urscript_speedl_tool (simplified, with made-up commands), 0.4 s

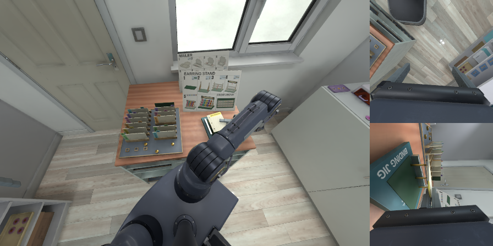R 244 677 474, -97 13 20, -14 -99 -3, 3. L -608 456 18, 0 100 0, -69 0 -72, 110. Base. Head -46 56. Camera 757, 0 83 56, 100 0 0

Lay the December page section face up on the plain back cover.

right: speedl(in_tool([-0.001, -0.024, 0.004, 0.00, 0.00, 0.00]), a=5)
right: rq_move(255)
left: speedl(in_tool([0.000, 0.000, 0.000, 0.00, 0.00, 0.00]), a=5)
left: rq_move(0)
set_base([0.000, 0.000, 0.000])
set_head([0.00, 0.00])
